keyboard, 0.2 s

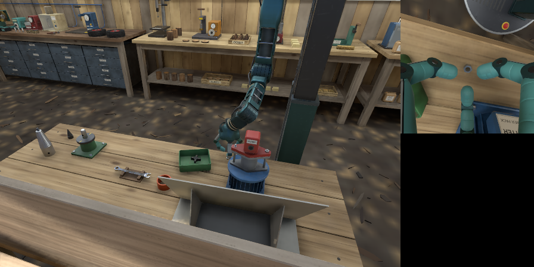R 124 661 810, 0 100 1, 86 0 -52, 30, tips 0 -23 137, 20 12 137, -20 11 136. Base. Camera 692, -1 56 83, 100 1 0

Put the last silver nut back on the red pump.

-
